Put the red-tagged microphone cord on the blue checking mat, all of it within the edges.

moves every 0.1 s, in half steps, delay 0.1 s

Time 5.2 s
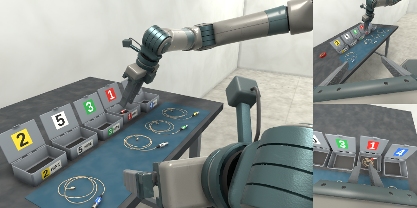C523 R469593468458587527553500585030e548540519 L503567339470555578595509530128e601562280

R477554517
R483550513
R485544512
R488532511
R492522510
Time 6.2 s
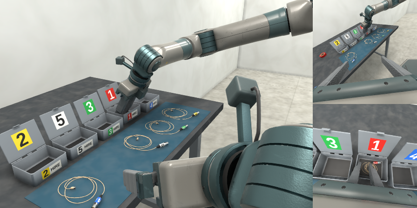C523 R464605471458587527553500585027e549545517 L503567339470555578595509530128e601562280

R501500503500500500497
hold
R502500501500500500497
hold
R502500501500500500497
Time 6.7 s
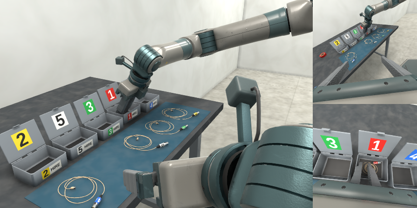C523 R464605471458587527553500585020e549545517 L503567339470555578595509530128e601562280

hold
R501500503500500500497
hold
R501500503500500500497
hold
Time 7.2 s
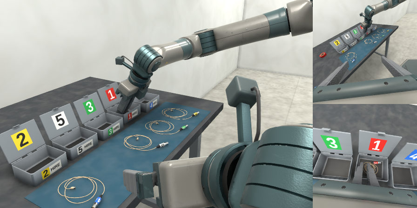C523 R464605471458587527553500585011e549545517 L503567339470555578595509530128e601562280

R501500503500500500497
hold
R501500503500500500497
hold
hold
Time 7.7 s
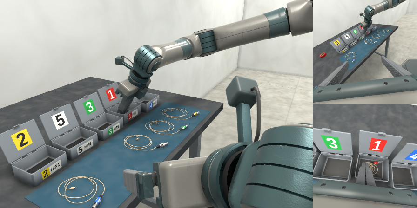C523 R464605471458587527553499585001e549545517 L503567339470555578595509530128e601562280

hold
hold
R504488501
R504472501
R504444501
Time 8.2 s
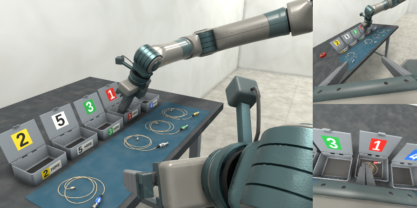C523 R464604471458587527553499585001e548545517 L503567339470555578595509530128e601562280

R502422501
R502408501
R501400503
R506396502
R509390499
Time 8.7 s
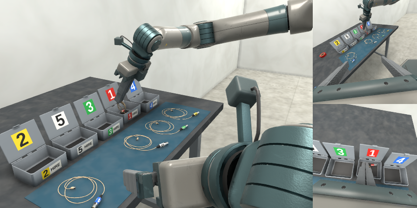C523 R464584471458586527553500585001e546535519 L503567339470555578595509530128e601562280

R517388493
R523392489
R520426492
R510462495
hold
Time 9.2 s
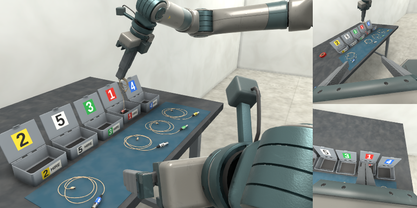C523 R467565469458586527553500585001e545526519 L503567339470555578595509530128e601562280

hold
hold
hold
hold
hold
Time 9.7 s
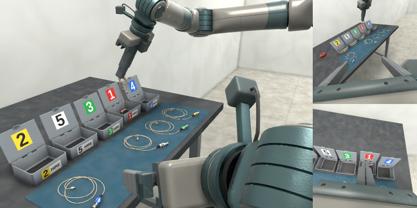C523 R467565469458587527553499585001e544526518 L503567339470555578595509530128e601562280

R506500502
hold
hold
hold
R501498503
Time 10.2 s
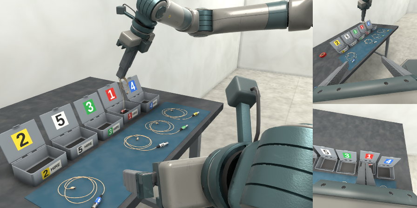C523 R468565469458587527553499585001e545526518 L503567339470555578595509530128e601562280

hold
hold
hold
hold
hold
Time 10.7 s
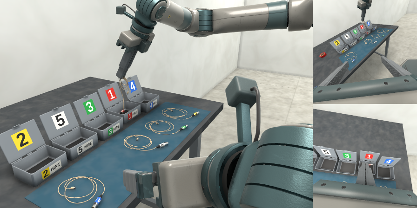C523 R467565469458587527553499585001e545526518 L503567339470555578595509530128e601562280

hold
R503492503
R503468503e496462501
R503438503e494438500
R501416503e494426498
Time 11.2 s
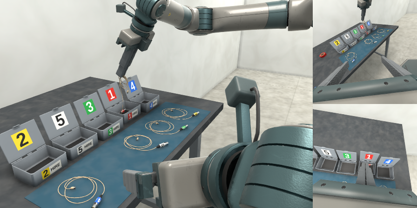C523 R467561469458586527553499585001e544521519 L503567339470555578595509530128e601562280

R504410501e497422497 Le494498504
R504410501e501420498
R503410503e503414497
R503410503e505414493
R501414503e506416489
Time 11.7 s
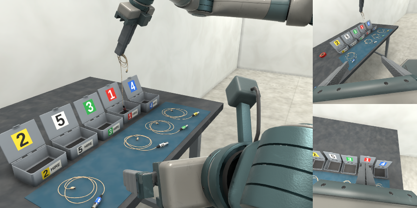C523 R467540469458586527553499585001e544502519 L503567339470555578595509530128e601562280

R502440501e505442491
hold
R503492503
hold
hold
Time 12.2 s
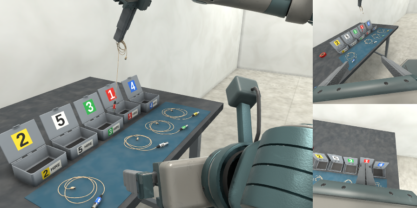C523 R467534469458587527553499585001e545495518 L503567339470555578595509530128e601562280

hold
hold
hold
hold
hold
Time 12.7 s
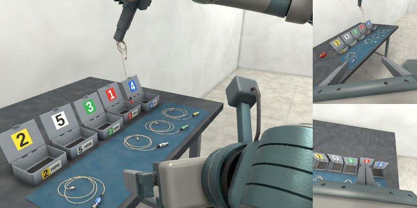C523 R467534469458587527553499585001e545495518 L503567339470555578595509530128e601562280

hold
hold
hold
hold
hold
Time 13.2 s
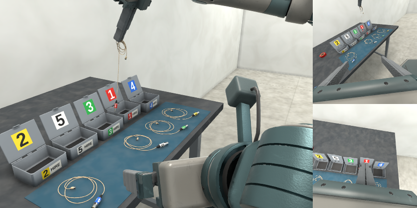C523 R467534469458587527553499585001e545495518 L503567339470555578595509530128e601562280

hold
hold
hold
hold
hold
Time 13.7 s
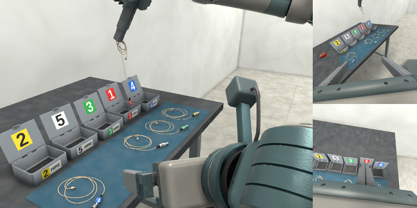C523 R467534469458587527553499585001e545495518 L503567339470555578595509530128e601562280

hold
hold
hold
hold
hold
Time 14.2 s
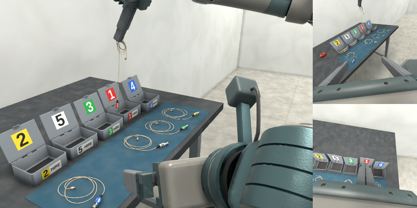C523 R467534469458587527553499585001e545495518 L503567339470555578595509530128e601562280

hold
hold
hold
hold
hold
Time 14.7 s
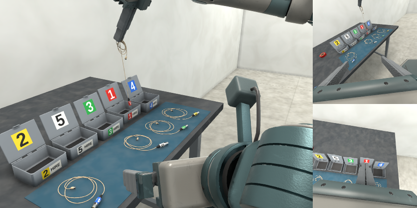C523 R467534469458587527553499585001e545495518 L503567339470555578595509530128e601562280

hold
hold
hold
hold
hold
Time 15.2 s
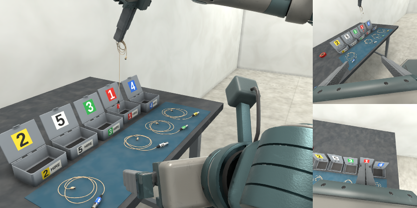C523 R467534469458587527553499585001e545495518 L503567339470555578595509530128e601562280

hold
hold
hold
hold
hold
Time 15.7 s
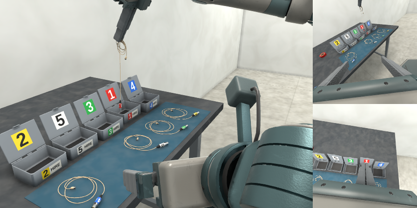C523 R467534469458587527553499585001e545495518 L503567339470555578595509530128e601562280

hold
hold
hold
hold
hold
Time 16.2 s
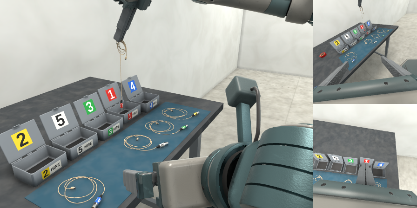C523 R467534469458587527553499585001e545495518 L503567339470555578595509530128e601562280

hold
hold
hold
hold
hold
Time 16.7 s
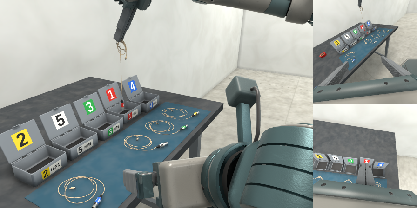C523 R467534469458587527553499585001e545495518 L503567339470555578595509530128e601562280

hold
hold
hold
hold
hold
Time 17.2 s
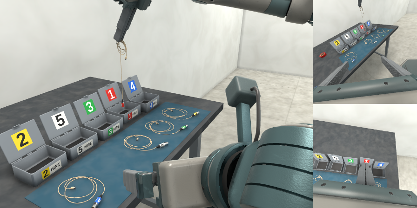C523 R467534469458587527553499585001e545495518 L503567339470555578595509530128e601562280

hold
hold
hold
hold
R511480474499492502500
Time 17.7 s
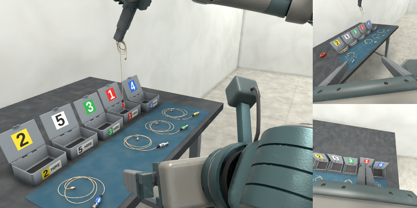C523 R467534469458587527553499585001e545495518 L503567339470555578595509530128e601562280

R520464443499482504500
R530468409500472506500
R536488390502466507500
R539508378502462505500
R539518376501462504500
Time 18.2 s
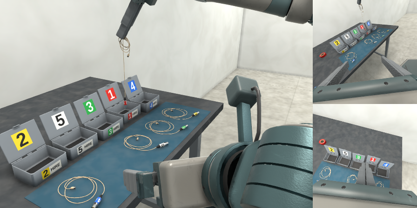C523 R473530450450585518535500594001e544493512 L503567339470555578595509530128e601562280

R539522376501462504500
R539524378500462506500
R533528376500464506500
R525532381501470504500
R506536392499478502500
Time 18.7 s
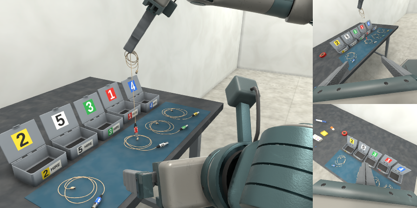C523 R480536422443582504508500600001e540496500 L503567339470555578595509530128e601562280

R488536407499488502500
R478538418
R474538423
R473538427
R473542431
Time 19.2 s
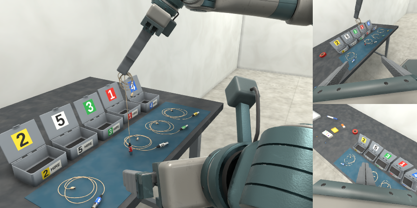C523 R475546401443582502503500600001e538501483 L503567339470555578595509530128e601562280

R479556452
R486572480
R492584510
R498592529
R502592537e499552534
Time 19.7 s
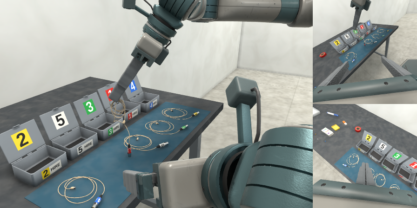C523 R472561398443582502503500600001e537511478 L503567339470555578595509530128e601562280

R503594539
R504594537
R502594537
R500594530
R496592518
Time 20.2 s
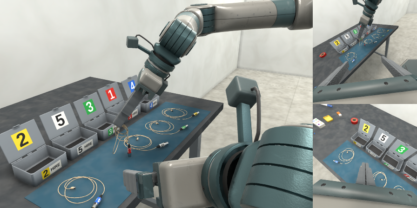C523 R472585406443582501503500600001e538522486 L503567339470555578595509530128e601562280

R491582488
R483568464
R481560447
R479554444
R484544450
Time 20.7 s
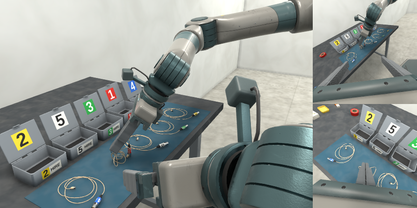C523 R468600397443582502503500600001e539532476 L503567338470555578595509530128e601562280

R487530459
R492514476
hold
hold
hold
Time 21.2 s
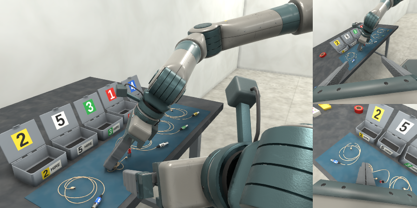C523 R466604393443582501503500600001e540535469 L503567339470555578595509530128e601562280

hold
hold
hold
hold
hold
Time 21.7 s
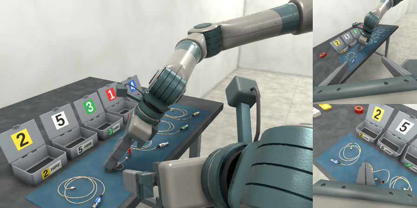C523 R466604393443582501503500600001e540535469 L503567339470555578595509530128e601562280

hold
hold
hold
hold
hold
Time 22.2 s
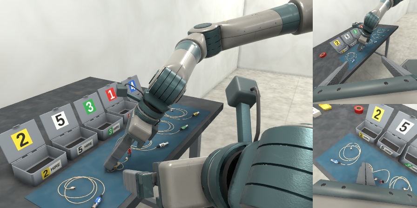C523 R466604393443582501503500600001e540535469 L503567339470555578595509530128e601562280

hold
hold
hold
hold
hold
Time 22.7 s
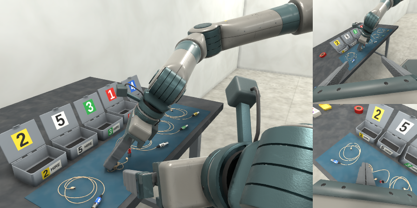C523 R466604393443582501503500600001e540535469 L503567339470555578595509530128e601562280

hold
hold
hold
hold
hold
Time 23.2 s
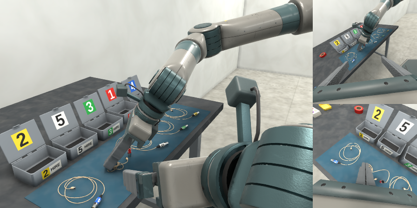C523 R466604393443582501503500600001e540535469 L503567339470555578595509530128e601562280

hold
hold
hold
hold
hold
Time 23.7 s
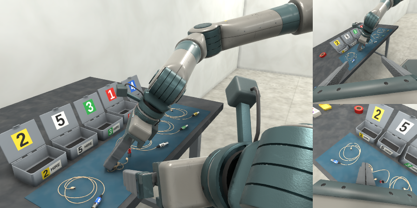C523 R466604393443582501503500600001e540535469 L503567339470555578595509530128e601562280

hold
hold
hold
hold
hold
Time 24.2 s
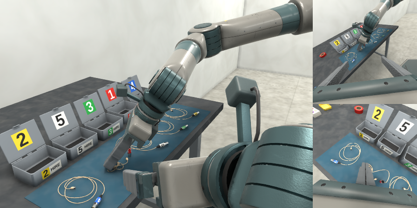C523 R466604393443582501503500600001e540535469 L503567339470555578595509530128e601562280

hold
hold
hold
hold
hold
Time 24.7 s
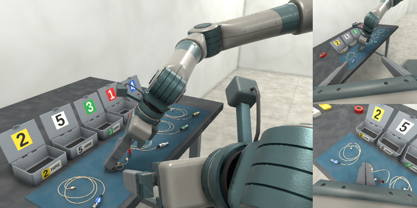C523 R466604393443582501503500600001e540535469 L503567339470555578595509530128e601562280

hold
hold
hold
R502498501500500500517
hold
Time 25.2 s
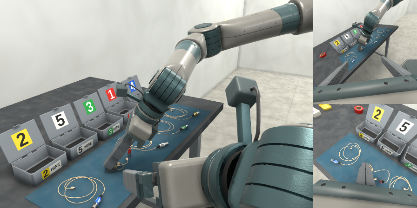C523 R466604393443582501503500600015e540535469 L503567339470555578595509530128e601562280

hold
R503498503
R508488503
R512472502
R525456500499504502500
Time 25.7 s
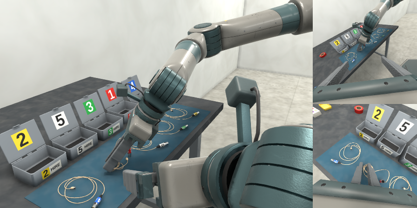C523 R467602393443582502503500600018e540534469 L503567339470555578595509530128e601562280

R544452501499508502500
R562462509500516500495
R573476521500524500500e498492506
R575494535501530498492e500500506
R571510550501532498500
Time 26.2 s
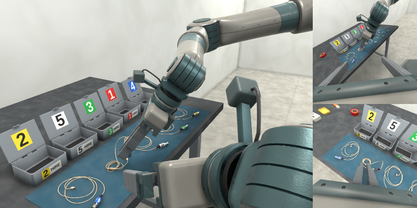C523 R481595396443582510518501598006e539531472 L503567339470555578595509530128e601562280

R556524558501526498500
R535532563500518500500
R518530553
R508518532
hold
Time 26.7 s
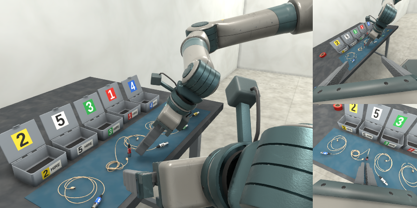C523 R486601406444582515528501596006e540535479 L503567339470555578595509530128e601562280

hold
hold
hold
R489498507
R476498508
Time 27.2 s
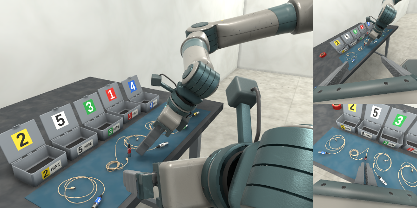C523 R486601406444582515528501596006e540535479 L503567339470555578595509530128e601562280

R466498512
R466498512500500500500
R466498512
R468498512
R478496509
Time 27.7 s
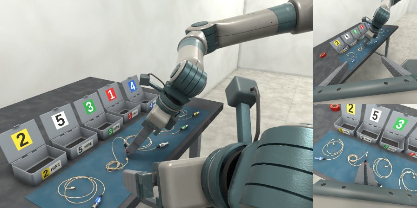C523 R478601409445582516528500596006e539535479 L503567339470555578595509530128e601562280

hold
hold
hold
hold
hold
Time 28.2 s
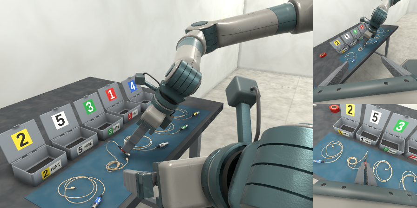C523 R477601409445582516528501596006e539534479 L503567339470555578595509530128e601562280

hold
hold
hold
hold
hold
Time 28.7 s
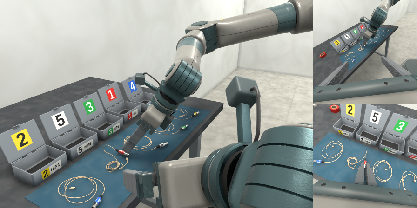C523 R477601409445582516528501596006e539534479 L503567339470555578595509530128e601562280

hold
hold
hold
hold
hold
